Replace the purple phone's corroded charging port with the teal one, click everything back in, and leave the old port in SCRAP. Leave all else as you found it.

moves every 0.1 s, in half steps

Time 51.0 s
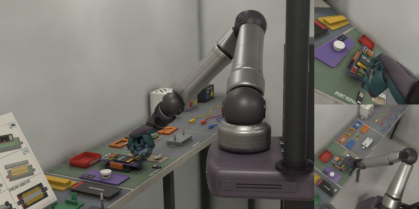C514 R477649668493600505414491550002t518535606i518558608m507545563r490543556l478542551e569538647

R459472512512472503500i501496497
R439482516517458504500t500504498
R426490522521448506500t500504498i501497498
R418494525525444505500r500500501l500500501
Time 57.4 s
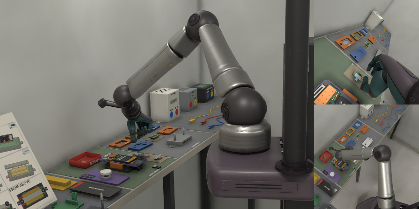C514 R475645694502600505540494591008t518531606i518564608m507543574r490541566l479539559e531538647

R514562501
R506546499
hold
hold
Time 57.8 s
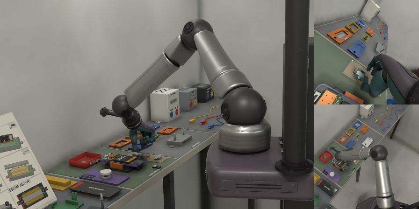C514 R477653694503600504548495587008t518531606i518564608m507543574r490541566l479539559e528544649

hold
hold
R500510496504502500500
R500518496506502499500
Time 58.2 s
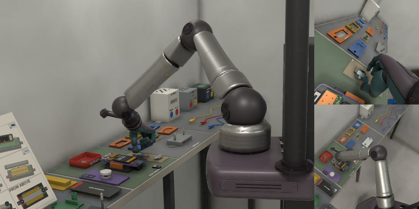C514 R477654694503600505549494587008t518531606i518564608m507543574r490541566l479539559e528544649

R500522496506502497500
R502518498
hold
R502504498
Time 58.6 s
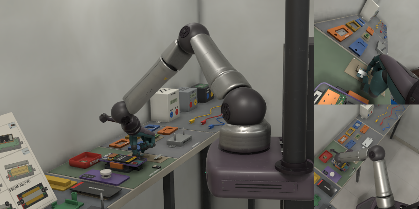C514 R477657694504600507549492587008t518531606i518564608m507543574r490541566l479539559e525547650

hold
hold
hold
Rt500505501i501495500
hold
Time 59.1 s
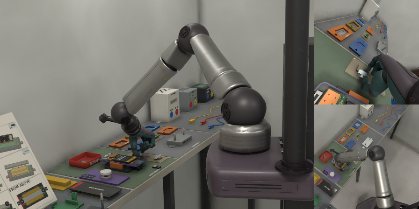C514 R477657694504600507549492587004t518533607i518562608m507543574r490541566l479539559e525547650

Rt500504500i501494500
hold
Rt500497499i500499499
Rt500500498i500497498m500500499r500500499l500500499
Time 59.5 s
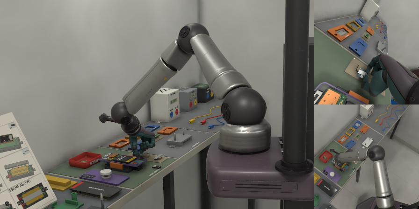C514 R477657694504600507549492587002t518534607i519558608m507543574r490541566l479539559e525547650

Rt500502498i500496497m500500497r500500497l500500497
Rt500504498i501495498l501500497
Rt500501501i500500501m499500502r500500501l500500501
Rt500500501i500501501
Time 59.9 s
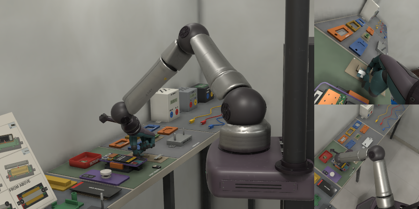C514 R477657694504600507549492587000t518536605i519555607m506543573r490540564l479539558e525547650

Rt500500502i500502502
Rt500501500i500499500m500501500
Rt500503499i500497499m500500498r500500498l501501498
Rt500501500i500501500m500501500r500500501l501500500
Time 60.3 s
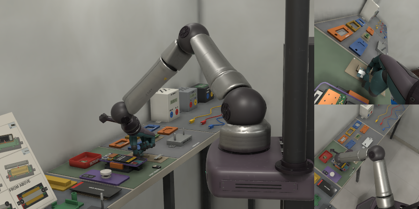C514 R477657694504600507549492587000t518538605i519555607m506543573r490540565l479539558e525547650

Rm500500501r500500501
hold
Rl500500501
Rt500496501i499503500
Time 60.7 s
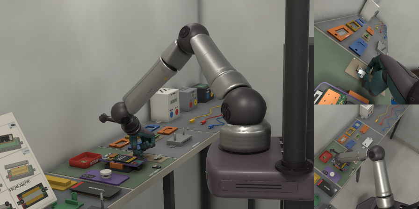C514 R477657694504600507549492587000t518538606i519557608m506543574r490540566l479539559e525547650

R500496500498500496500t500490502i499507500
R500496500493500489500t500489502
R498494498486498481500t499494500i499504500
R498494498482498478500t500500499
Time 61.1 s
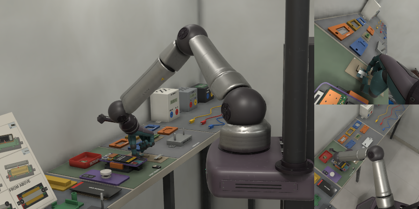C514 R477657694509600504549492587011t518528607i518563608m506543574r490540566l479539560e524548650

R500494500481498476500
R500494500484500480500
R500494500490500485500t500501500
hold
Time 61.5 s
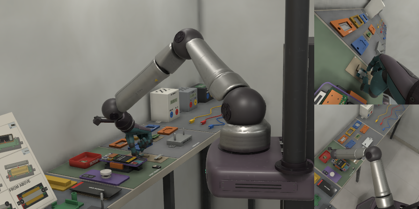C514 R477656694521598495547495588009t518530606i518564608m506543574r490540566l479539560e521551650

R502498498498500496500
hold
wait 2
R502500498
R502504498500502500500
